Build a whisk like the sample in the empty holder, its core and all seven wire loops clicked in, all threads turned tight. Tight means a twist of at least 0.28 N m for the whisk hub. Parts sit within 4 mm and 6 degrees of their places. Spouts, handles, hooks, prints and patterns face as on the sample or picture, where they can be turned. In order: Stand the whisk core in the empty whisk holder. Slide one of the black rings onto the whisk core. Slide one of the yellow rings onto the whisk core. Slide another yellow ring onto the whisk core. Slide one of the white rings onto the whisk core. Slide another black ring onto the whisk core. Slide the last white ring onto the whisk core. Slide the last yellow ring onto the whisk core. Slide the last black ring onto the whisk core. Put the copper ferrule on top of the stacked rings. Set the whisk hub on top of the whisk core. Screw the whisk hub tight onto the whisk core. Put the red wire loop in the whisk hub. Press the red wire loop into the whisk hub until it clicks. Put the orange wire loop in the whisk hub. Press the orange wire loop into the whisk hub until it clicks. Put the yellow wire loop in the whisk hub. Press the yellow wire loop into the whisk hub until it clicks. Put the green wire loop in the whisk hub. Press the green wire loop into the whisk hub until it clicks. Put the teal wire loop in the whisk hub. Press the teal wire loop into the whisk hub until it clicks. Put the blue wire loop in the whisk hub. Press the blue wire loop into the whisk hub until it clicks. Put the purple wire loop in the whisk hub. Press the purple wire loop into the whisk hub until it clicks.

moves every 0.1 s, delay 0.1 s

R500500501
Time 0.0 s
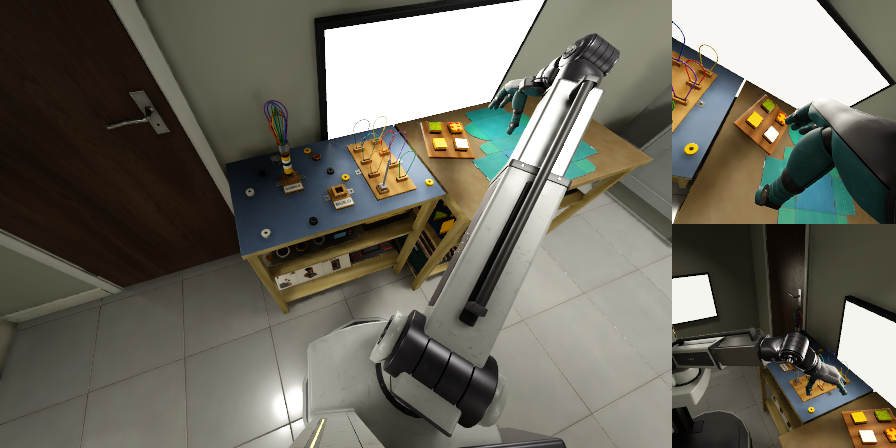C557 R621611413501600500492500600093t515490622i521603619m504605623r487605619l472601598e614570366

R500499501
R500494501e499493500
R499488501e500487500
R499482501e500482500
R500478500e500478500
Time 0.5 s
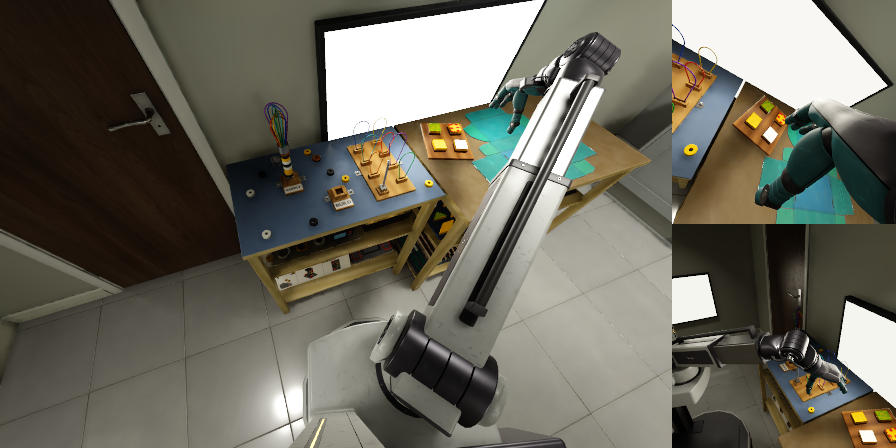C556 R617605420501600500491500600093t515490622i521603619m504605623r487605619l472601598e611563373

R500474500e500474500
R500473501e500474501
R500477501e500477501
R499479501e500479500
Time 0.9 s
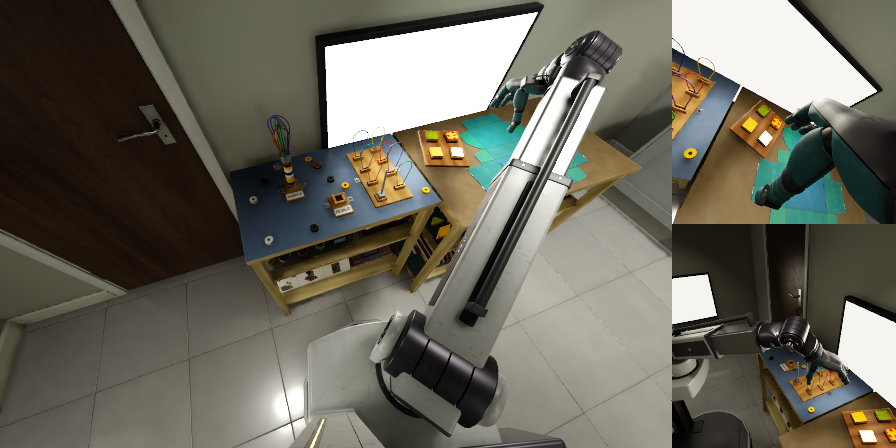C556 R615603420501600500491500600093t515490622i521603619m504605623r487605619l472601598e609562373

R499478501e500478500
R500478501e501478500
R500478501e500477500
R500478501e500477500
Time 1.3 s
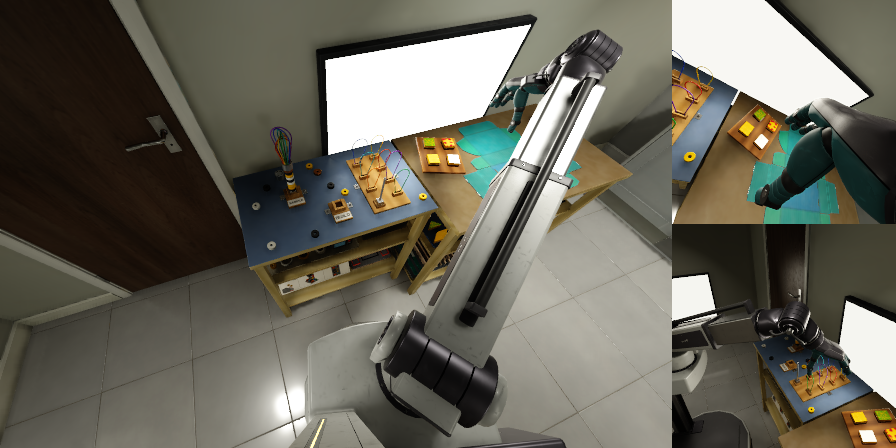C556 R618605419501600500491500600093t515490622i521603619m504605623r487605619l472601598e612564372

R500478501e499477500
R500479501e500479500
R499483500e500483500
R499483500e500482499
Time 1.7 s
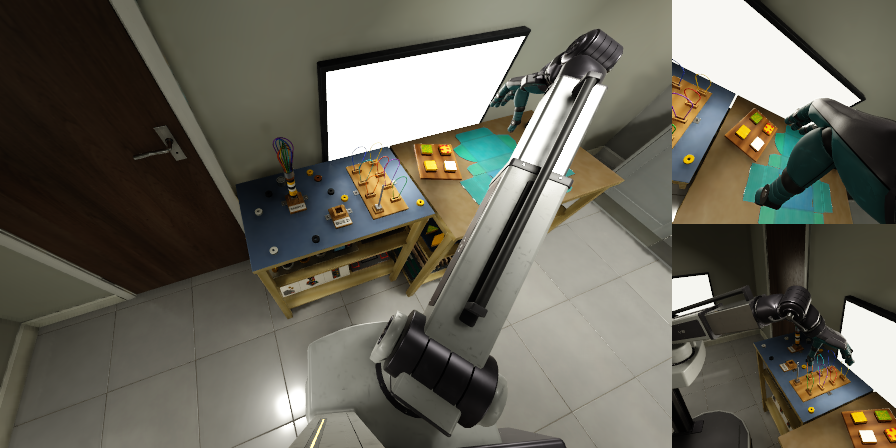C556 R622606414501600500492500600093t515490622i521603619m504605623r487605619l472601598e615565368

R500481501e500480500
R500484501e500483500
R500490501
Re500496500
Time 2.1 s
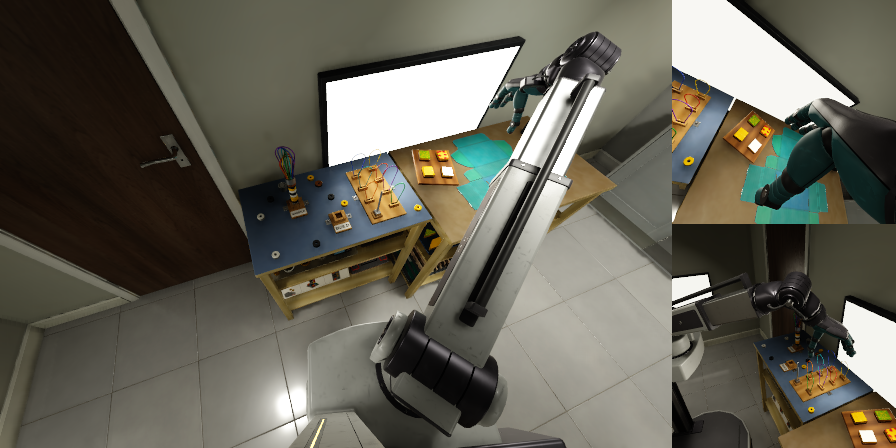C557 R619609413501600500492500600093t515490622i521603619m504605623r487605619l472601598e612568367

hold
hold
hold
B499503500
B495511500
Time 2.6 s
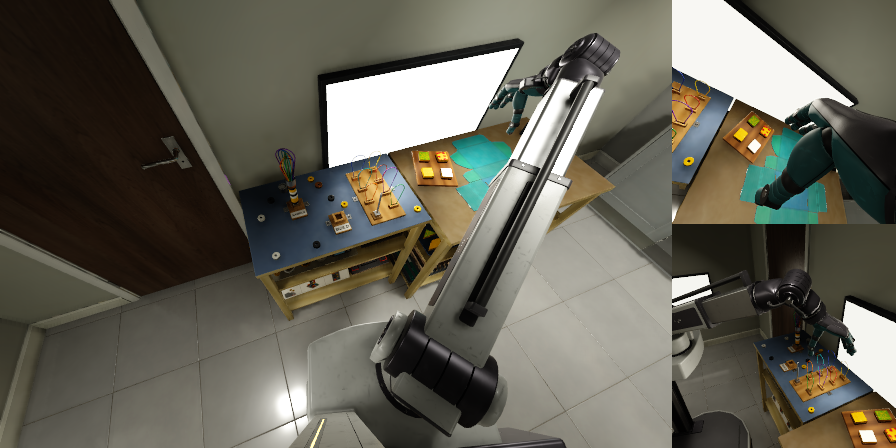C557 R621608413501600500493500600093t515490622i521603619m504605623r487605619l472601598e614567367

B491519500
B490520500
B494512500
hold
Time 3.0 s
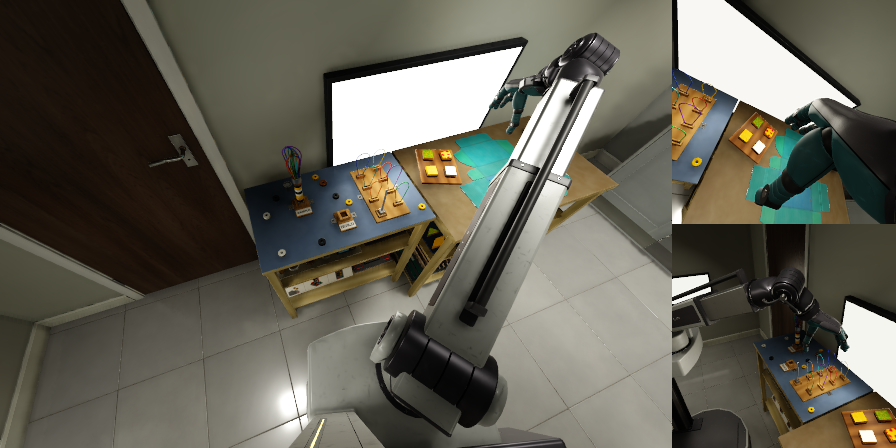C556 R619612414501600500491500600093t515490622i521603619m504605623r487605619l472601598e613572367

hold
hold
hold
hold
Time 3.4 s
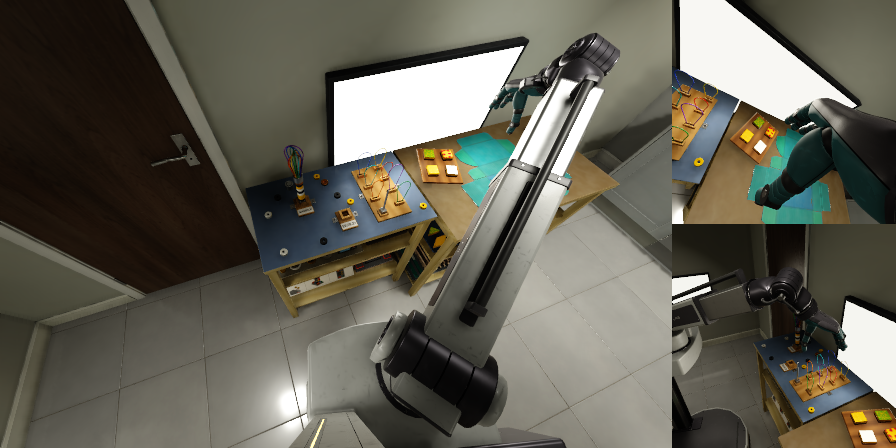C557 R618611417501600500492500600093t515490622i521603619m504605623r487605619l472601598e611570370

hold
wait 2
Ri499500500m500497500
Ri498500500m500484501r500487503l500496502
Ri496500500m500454490r500461499l501477507
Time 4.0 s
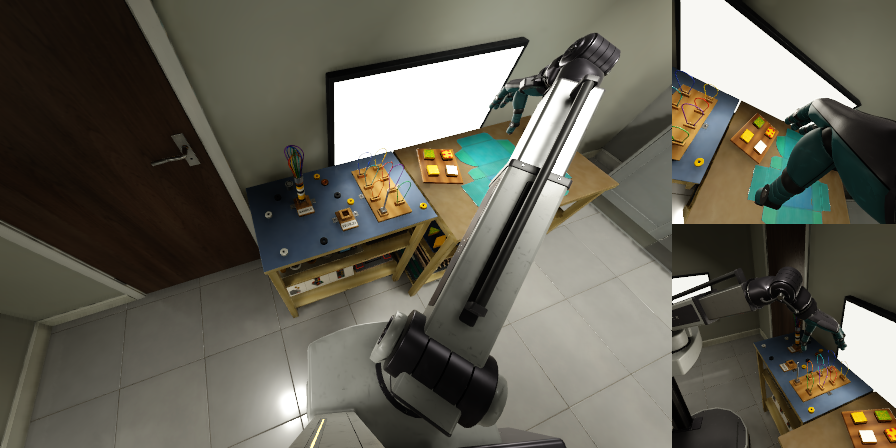C557 R618610417501600500492500600093t515490622i521603619m504603623r487605620l472601599e612570371

Ri495500500m501444474r502437478l506450499
Rm503453465r503445462l509443479
Rr503469462l507459471
Rr501489478l504481475
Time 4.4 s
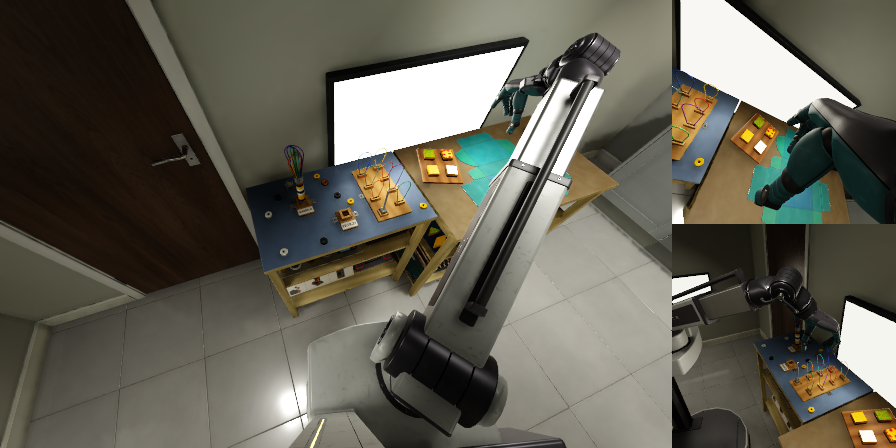C557 R618610417501600500492500600067t515490622i516603619m506541595r490537594l478544592e612570371

Rm500498495r501497492l502495490
R499501501t500501500i500499500m500499498r501499496l503497492
R493506500500499500500t500505500i500496501l502499495
R484514500500498500500t500508500i500493502
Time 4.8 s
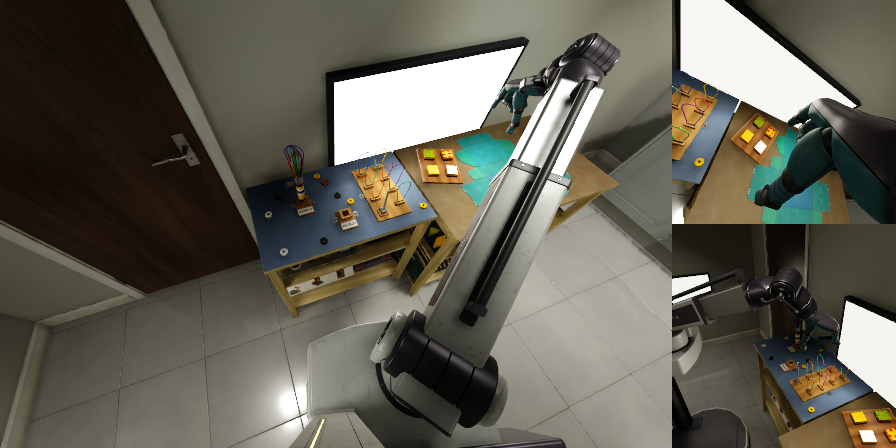C557 R618611417501600500492500600063t515491622i515602619m506536587r491532579l481533573e611571370

R473525500500496501500t500510500i500491503l501500499
R465533499500495501500t500510499i500491502
R460538498500495501500t500510494i500490495
R459540498500495501500t500511488i500490489
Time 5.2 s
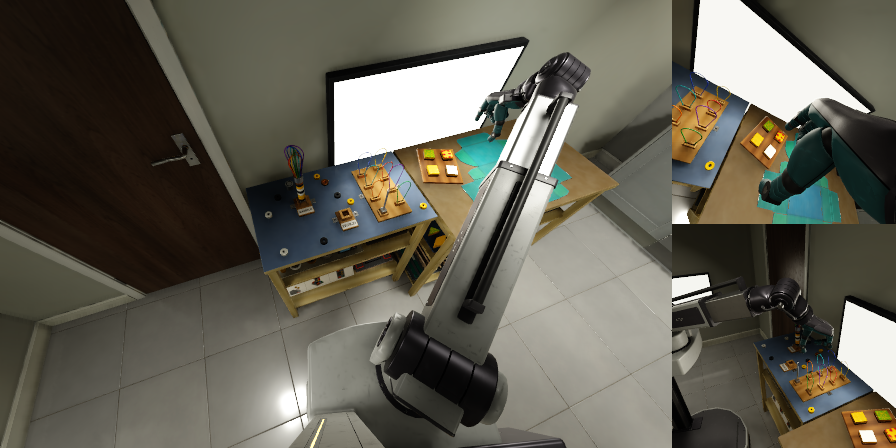C557 R603625416500600500485500599043t515505620i515590621m506536587r492532578l481532571e600583369

R458541499499494502500t500510487i500490485
R458541499499494502500t501510490i501490488
R459541499500494501500t501509493i501490494
R459540498500494501500t502510496i502490498
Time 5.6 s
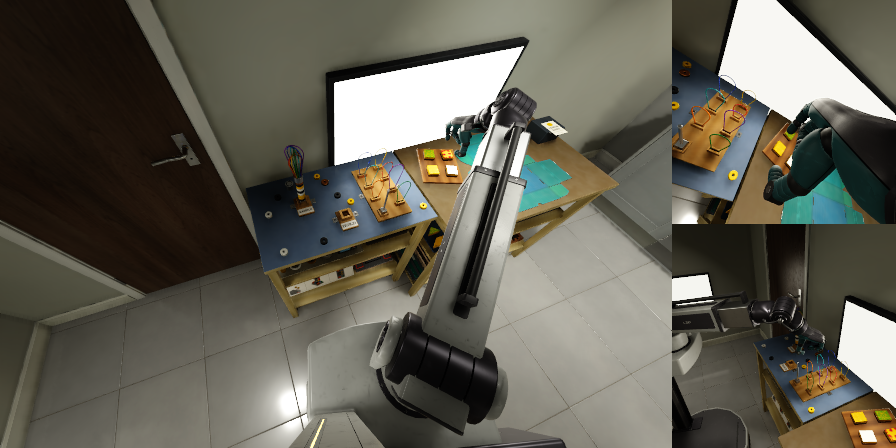C557 R585643416498600499476500597022t516519606i516576606m506536587r492532578l481532571e587598368

R459540498500494502500t501504498i501495500
R459540498500494502500t501504499i501495500
R461540499499495501500t500503500
R464538499499495501500t500501500i500498499
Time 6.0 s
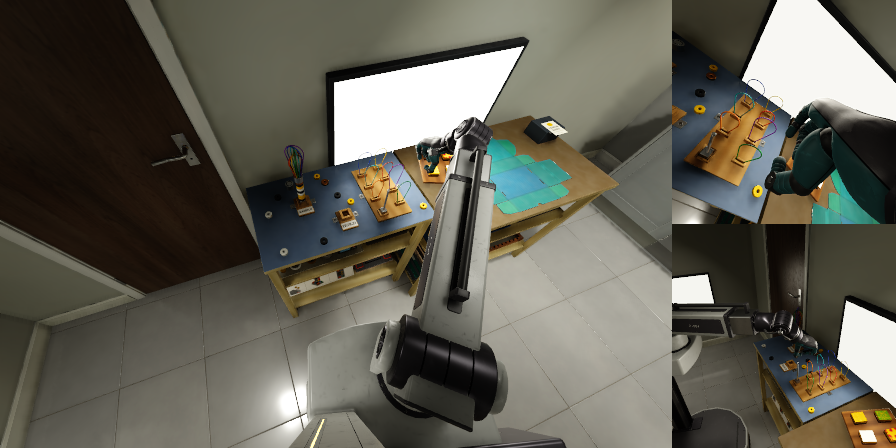C557 R569659415496600499469500595013t517524604i518569606m506536587r492532578l482532571e574613367

R473531499500496501500t500507497i501492496m500499498r500499497l501500498
R483523499500498501500t500501500i499500500m500501500r499500500l501500500
R492513500500499501500i499502501m500501501
Rt500498501i499504502r500500501
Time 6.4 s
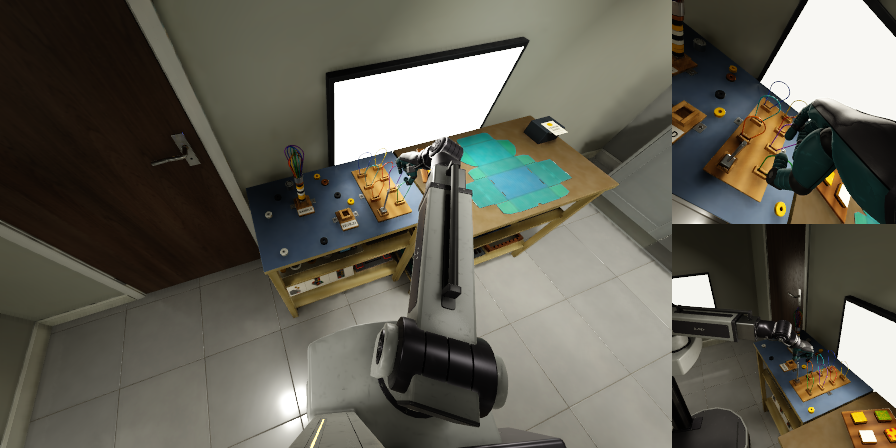C557 R558672414495600498464500593009t517528604i518567605m507536586r491531578l482532570e568622367

R500500501
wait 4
R501500501
hold
hold
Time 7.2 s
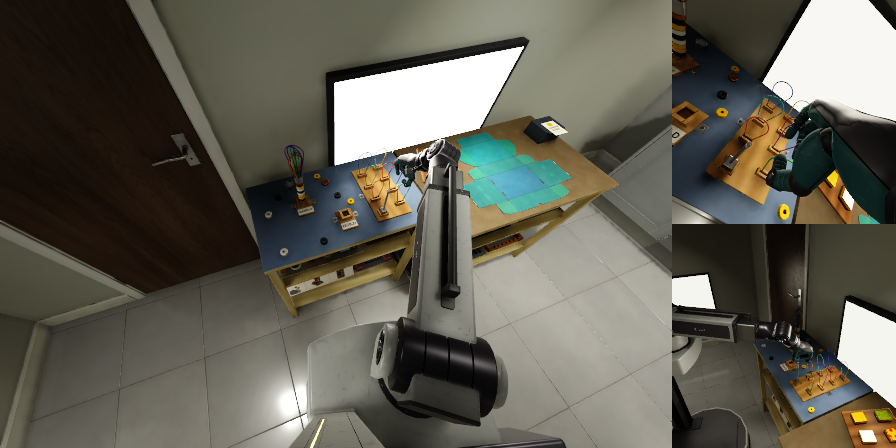C557 R558672414495600498464500593011t517527604i517568605m507537587r492531578l482532570e568622367

R498501500500506500500
R497501499500513500500
R495501498500519500500
R494502498500523500500
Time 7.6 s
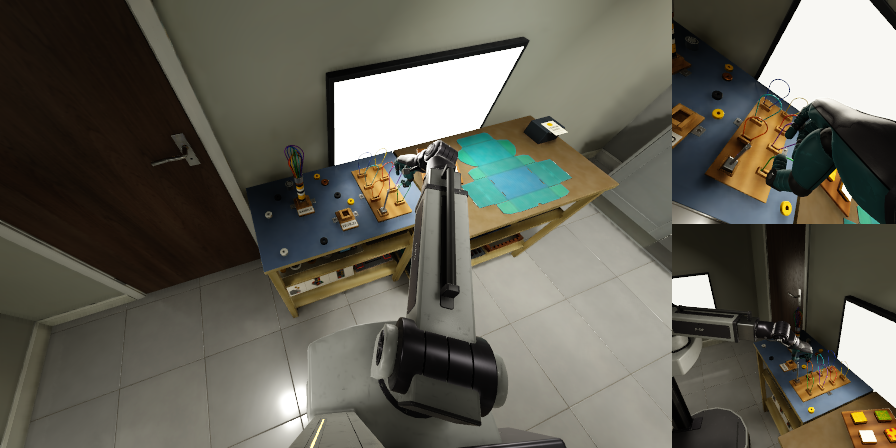C557 R557672414494600499481500598011t517527604i517568605m507537587r492531578l482532570e563622363

R493502497500526499500
R492503497500528499500
R492504497500529500500
R493505497499529500500
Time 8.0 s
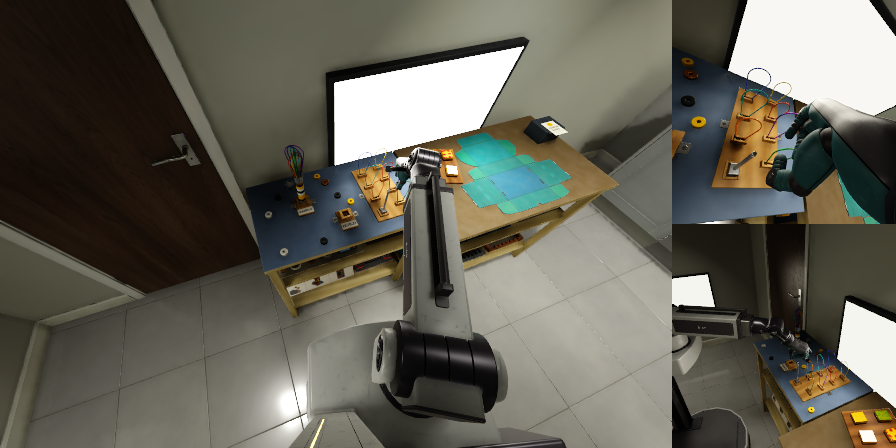C557 R554673412495600501517500599011t517527604i517568605m507537587r492531578l482532570e551623359

R493506497499528500500
R493509497500527500500
R494515498500522500500
R496522499500516499500
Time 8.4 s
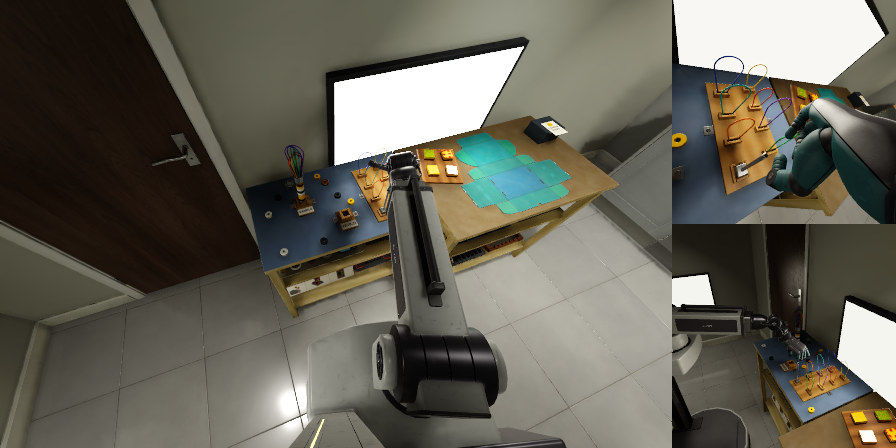C557 R551678411495600503558500582011t517527604i517568605m507537587r492531578l482532570e540626360

R498533500499509500500
R500539500
R501535500500500500500
R500525500
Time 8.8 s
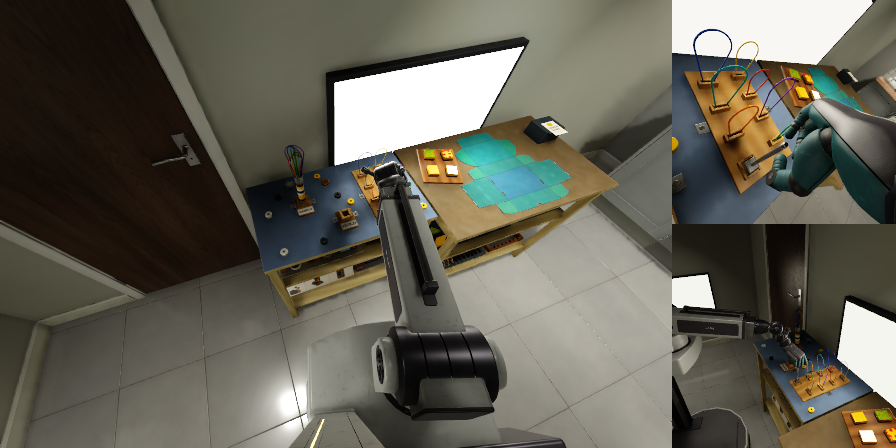C557 R550693410496600503564500577011t517527604i517568605m506537587r492531578l482532570e538638361

R500513501
hold
hold
hold
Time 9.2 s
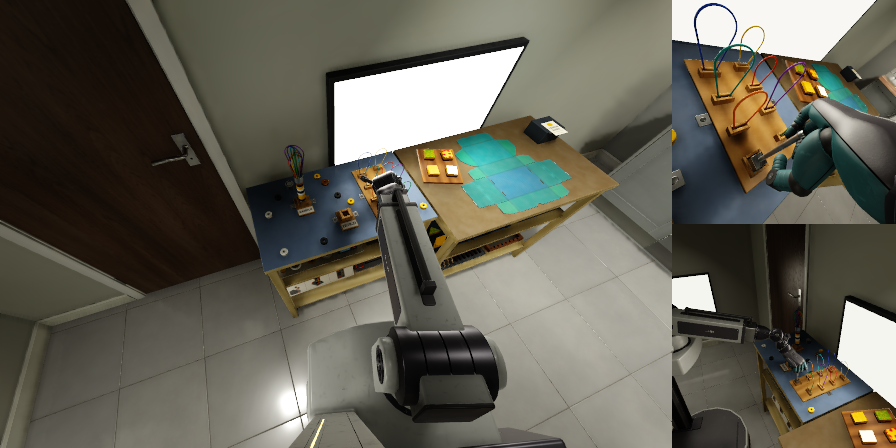C557 R550696410496600504564500577011t517527604i517568605m506537587r492531578l482532570e538641361

R499500501t500502500i500498500
R498501501500501500500t500505500i501495499
R498501501500502500500i501495499
Ri501495499
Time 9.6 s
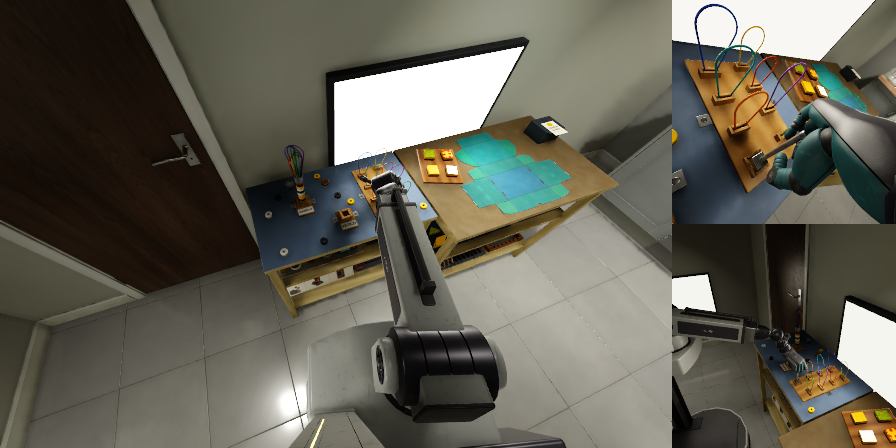C557 R549696411496600504565500576005t517530604i518564605m506537587r492531578l482532570e537641361

Rt500502500i500495499
Rt500502500i500495499
Rt500502500i500496499
Rt500503500i501496499
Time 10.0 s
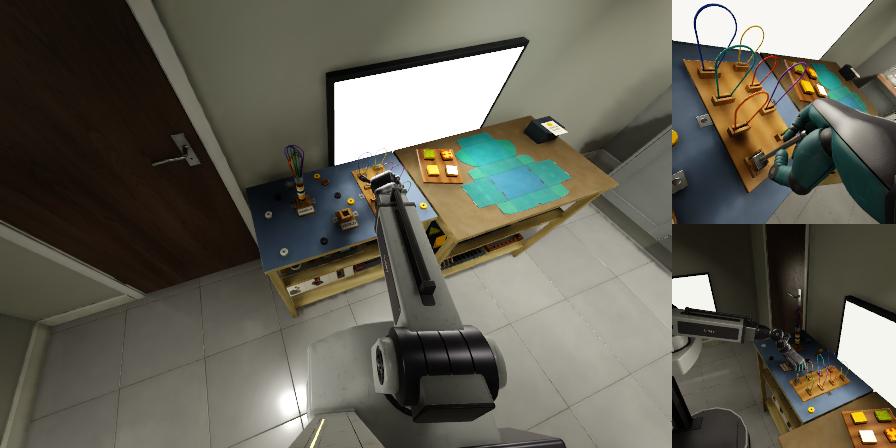C557 R549696411496600504565500576000t517533604i519559604m506537587r492531578l482532570e537641361

Rt500504500i501496499
Rt500504500i501496499
Rt500502500i499500500
Rt501501498i500498499m500499498r500500499l501500499
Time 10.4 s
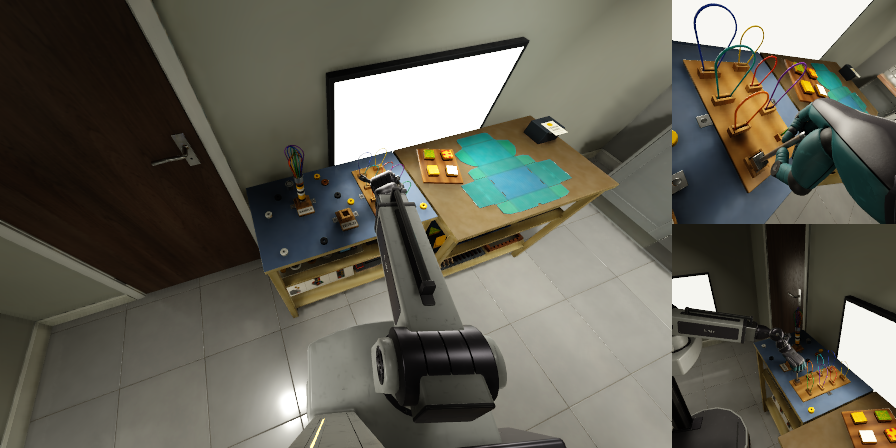C557 R549696411496600504565500576000t517536605i519557604m507537587r492531578l482532570e537641361

Rt501502497i501496497m500498496r500499496l501499497
Rm500498496l502499496
Rt500504499i501496498m500498496r500499496l502499496
Rt500503499m500498496r500499496l502499496
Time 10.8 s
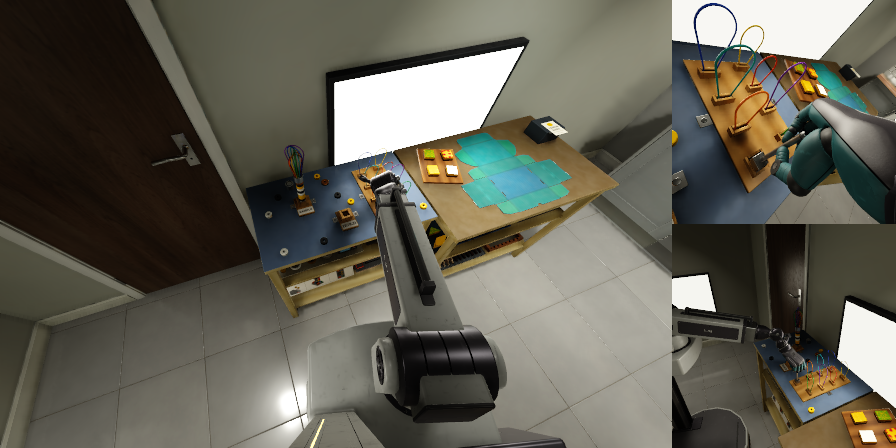C557 R549696411496600504565500576000t518537604i520556603m507535583r492530575l483531566e537641361

R500499501m500498496r500499496l501499496
R500495501m500499496r500499496l501500497
R500489500i500495497m500499496r500499496l501500498
R498484500m500499496r500499496l501501498
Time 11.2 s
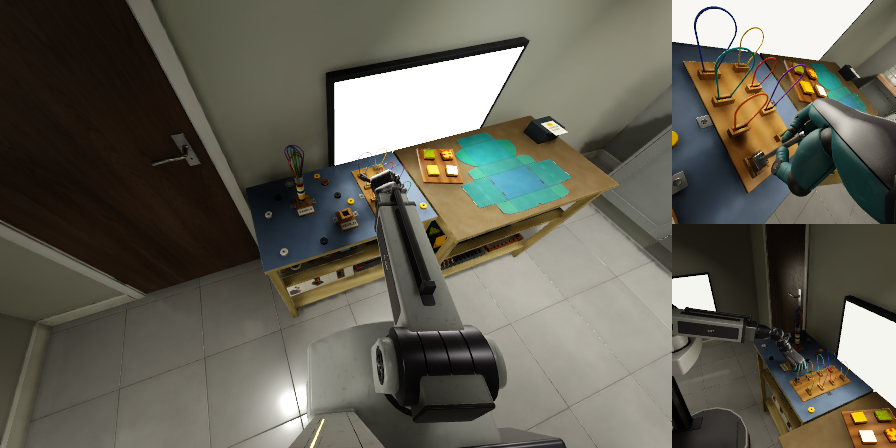C557 R549694411496600504565500576000t518537604i519556603m507533578r492529571l484530562e537639361

R495482500
R485483500m500500497r500500496l500501499
R473485498499500500500
R463490497
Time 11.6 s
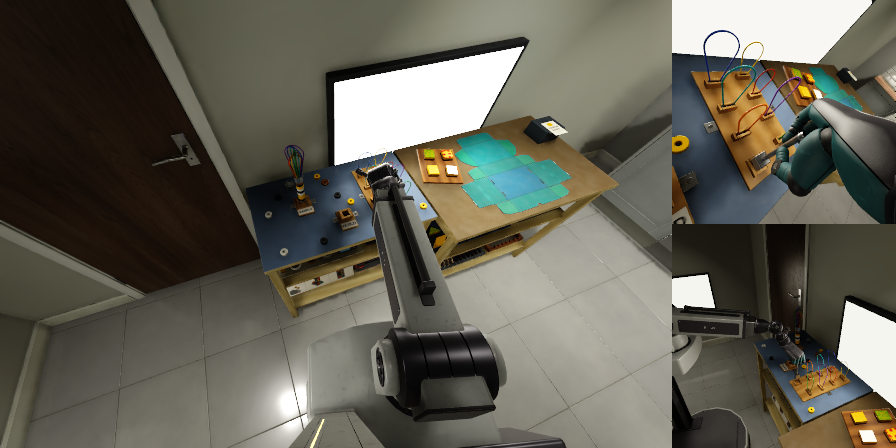C557 R542686410496600503565500576000t518537604i519556603m507532574r492529567l483531559e531633360

R458495497
R456499496
R456500496m500500499r500500497l501500500
R459502497500501500500
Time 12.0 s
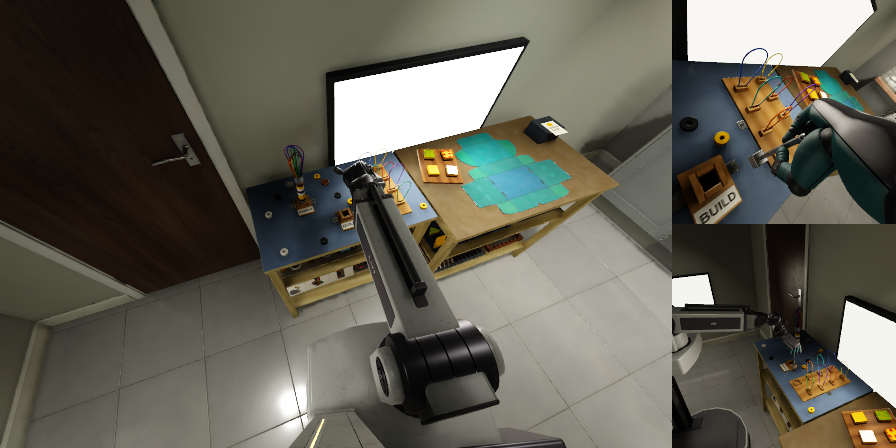C557 R521685408497600503566500575000t518537604i519556603m507533573r492529566l483531559e516632359

R464504497
R474507498
R485508499
R494505500
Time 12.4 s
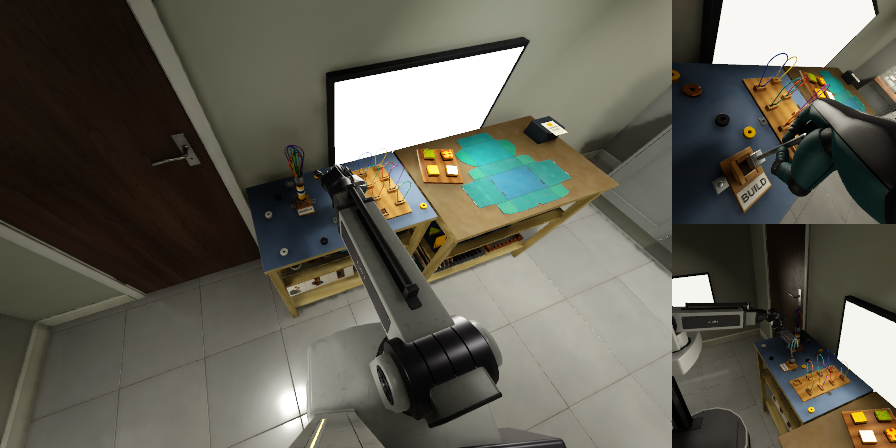C557 R511688407497600504566499575000t518537604i519556603m507533573r492529566l483531558e506635359

hold
hold
hold
hold
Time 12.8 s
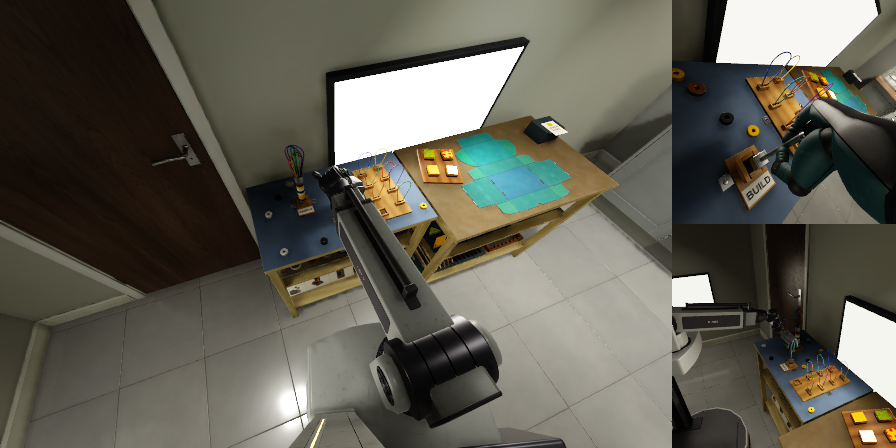C557 R511688407497600504566500575000t518537604i519556603m507533573r492529566l483531558e506635359

R501501501499501502500
R500503501498503504500
R500503501497504504500
R500503501
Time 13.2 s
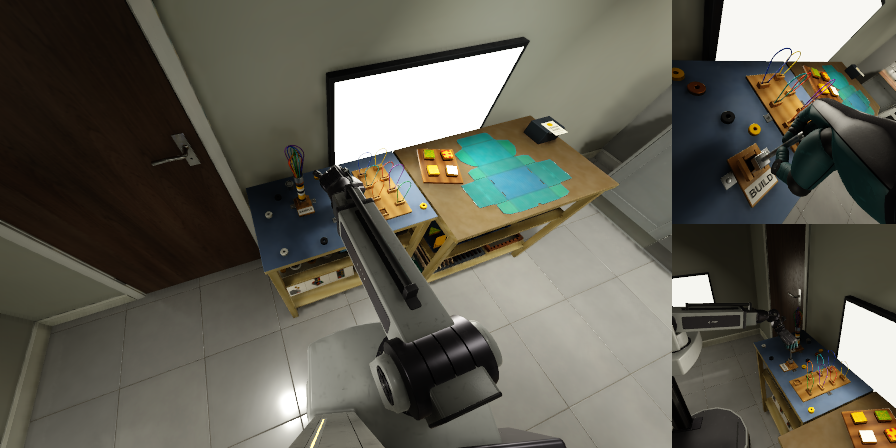C557 R510689407492600501569504573000t518537604i519556603m507533573r492529566l483531558e506635361

R501504501
R501505501
R501505501
R501505500
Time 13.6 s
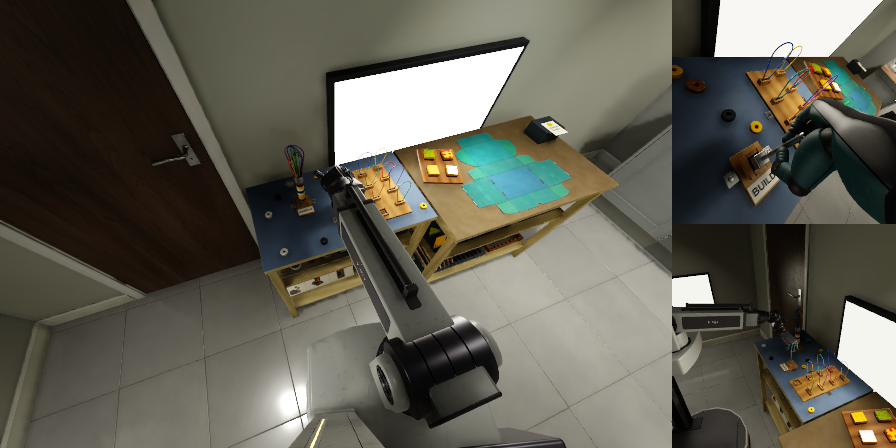C557 R510691407492600501569505572000t518537604i519555603m507533573r492529566l483531558e506636361

R501500501
hold
hold
hold
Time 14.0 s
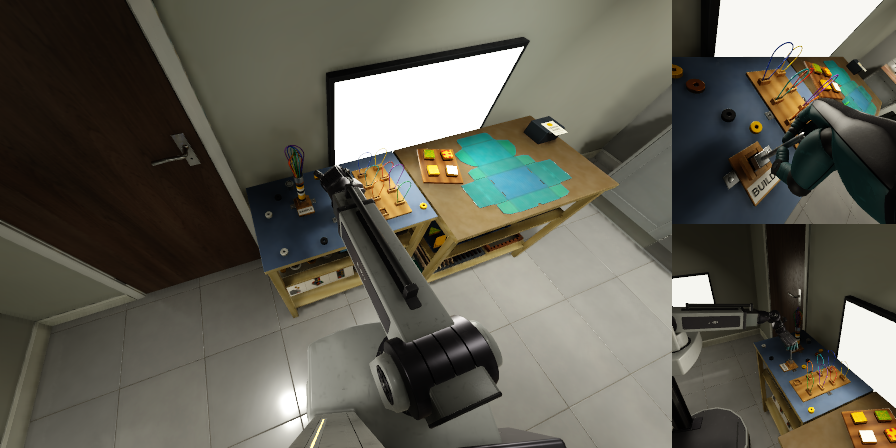C557 R510691407492600501569505572000t518537604i519555603m507533573r492529566l483531558e506636361

hold
hold
R501497500
R501494500
R501495501
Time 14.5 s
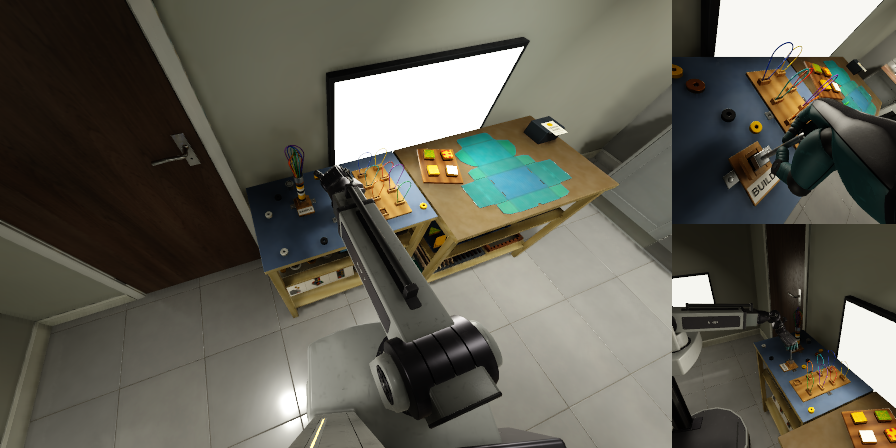C557 R510690407492600501569505572000t518537604i519555603m507533573r492529566l483531558e506635361

Rt499503498
hold
hold
R500499500500500501500
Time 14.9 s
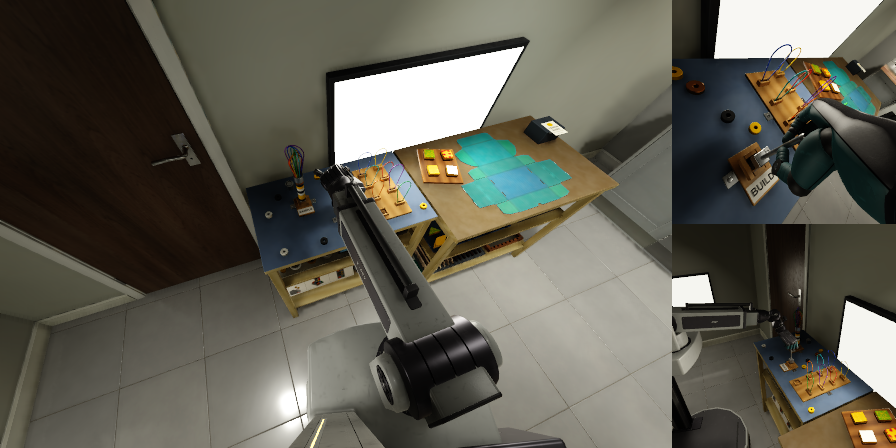C557 R510690407492600501569505572000t517537604i519555603m507533573r492529566l483531558e506635361

R501499499500500502500
R501500499500500502500
R501502500
R501503501
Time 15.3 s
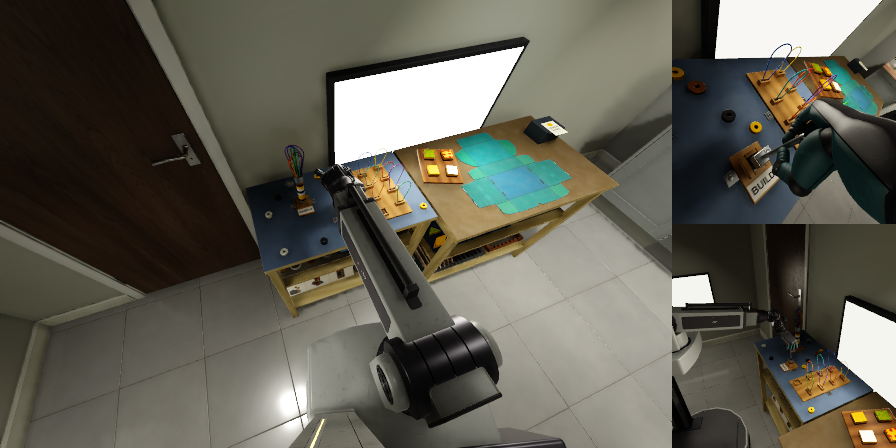C557 R510690406490600501569506572000t517537604i519555603m507533573r492529566l483531558e507635360

R501504501
R501505501
R501506501
R501500501
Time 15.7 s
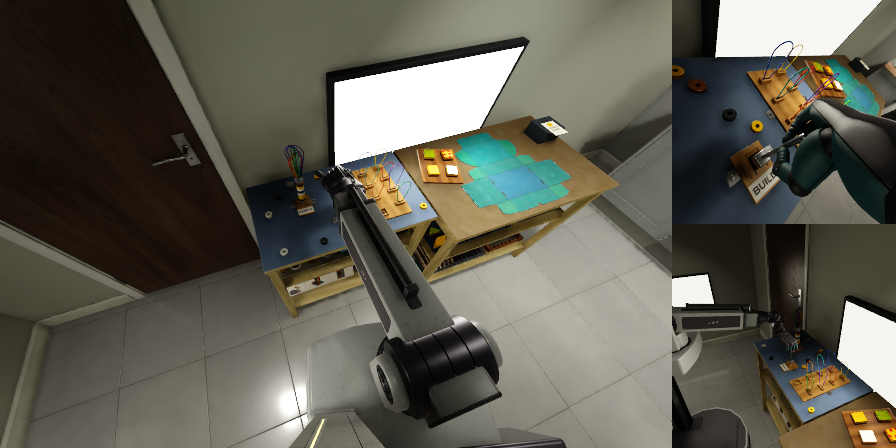C557 R510691407490599501569506572000t517537604i519555603m507533573r492529566l483531558e507636361

hold
R501500500
hold
hold
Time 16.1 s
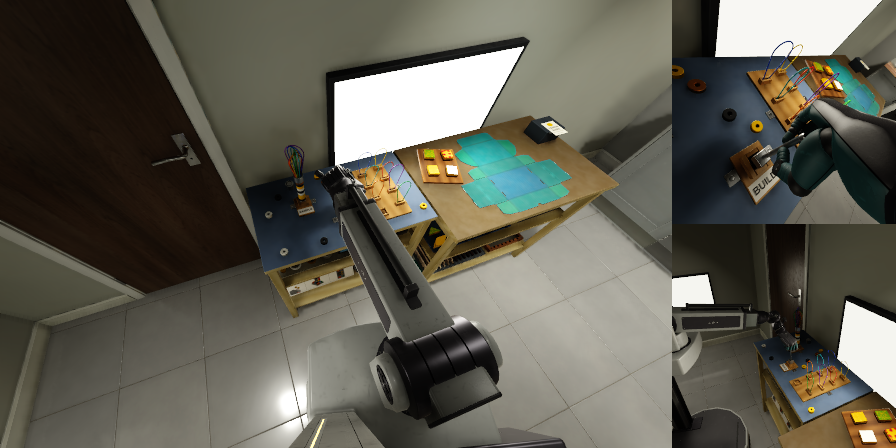C557 R510691406490599501569506572000t517537604i519555603m507533573r492529566l483531558e507636360

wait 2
R501497501
R501494501
hold
R500498501
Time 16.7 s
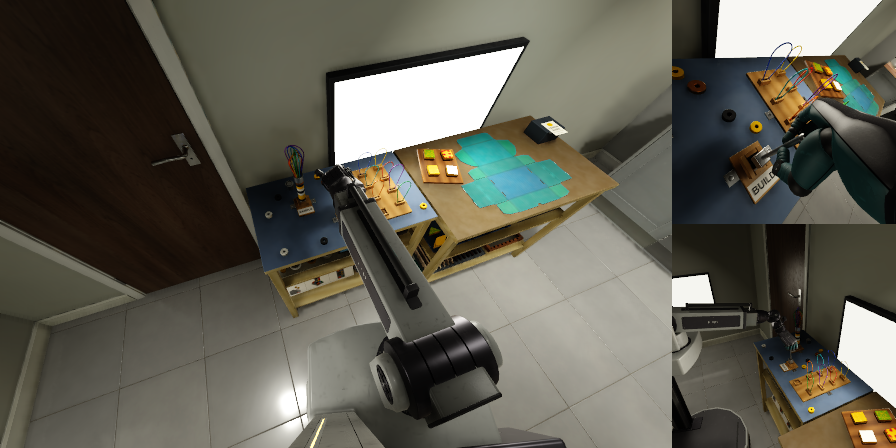C557 R510690406490599501569506572000t517537604i519555603m507533573r492529566l483531558e507635360

hold
hold
hold
R501499500500504501500
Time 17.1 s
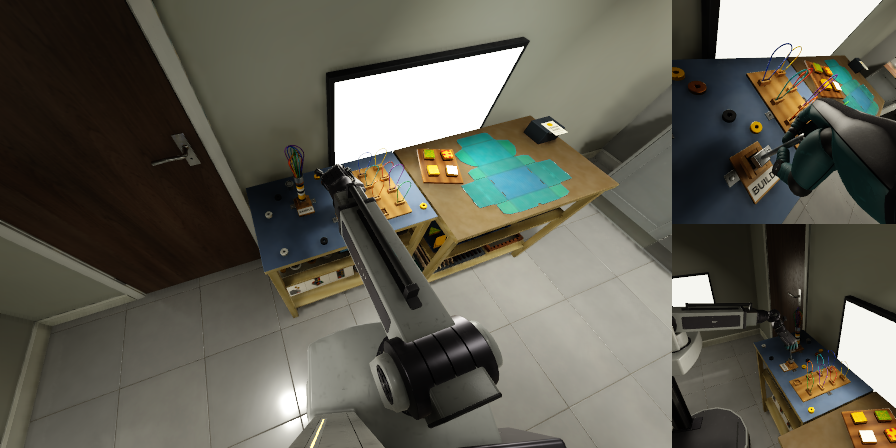C557 R510690407490599501569506572000t517537604i519555603m507533573r492529566l483531558e507635361

R500499499500507502500
R500500500
R500502500
R501504500
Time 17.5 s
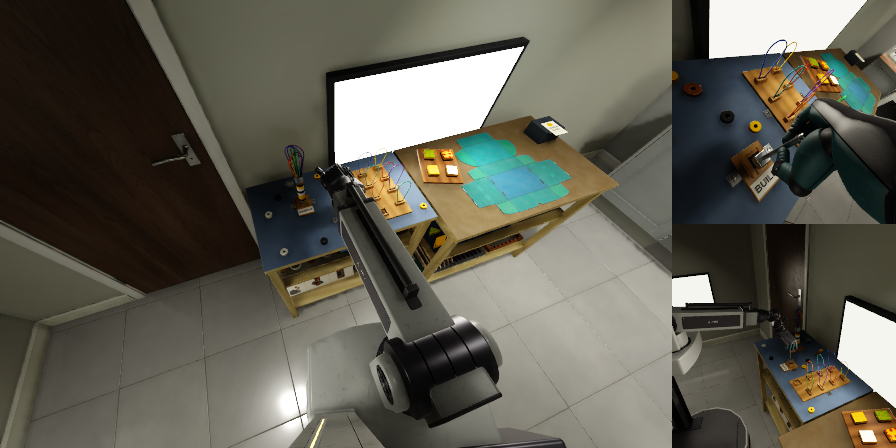C557 R510690406488599501573508568000t517537604i519555603m507533573r492529566l483531558e507635361

R501505501
R501506501
R501506500
R501499501
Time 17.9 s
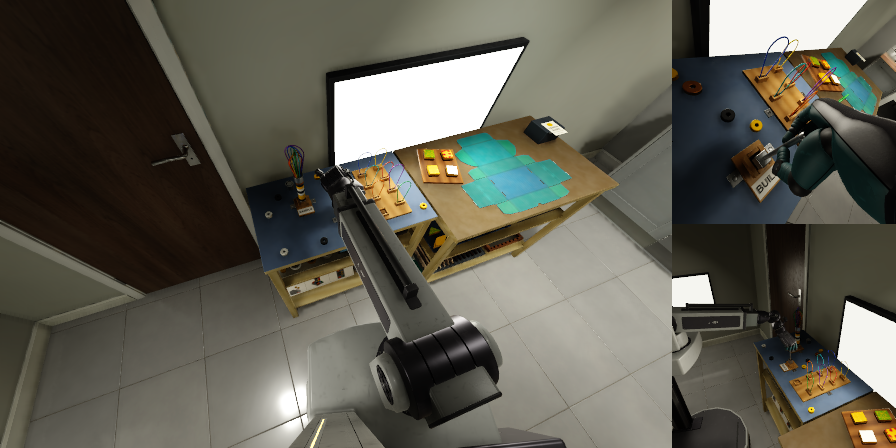C557 R510692406488599502573507568000t517538604i519555602m507533573r492529566l483531558e507636361

Rt501503498i501497499
hold
hold
hold
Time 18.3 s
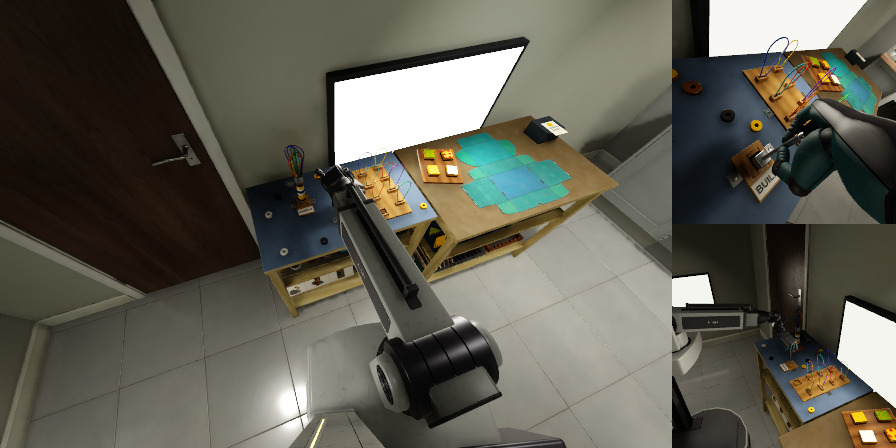C557 R510691406488599501573508568000t517538604i520556603m507533573r492529566l483531558e507636361

hold
R500496500
R500494500
R501495500
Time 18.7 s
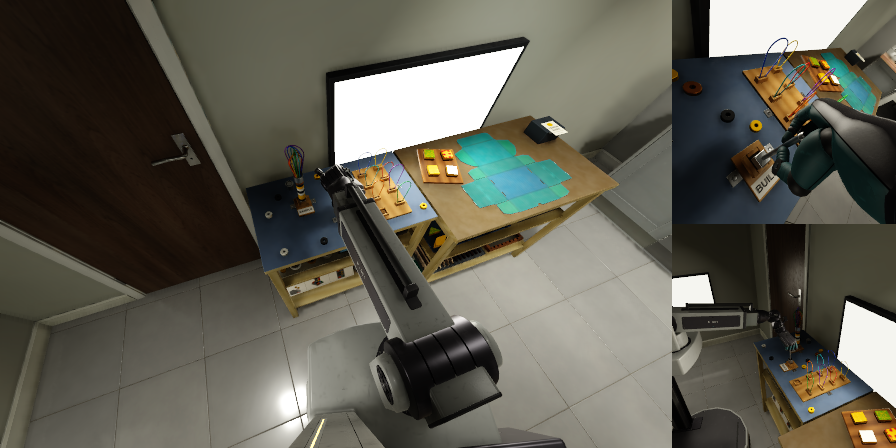C557 R510690406488599501573508568000t517538604i520556603m507533573r492529566l483531558e506635361

hold
hold
hold
R501501502
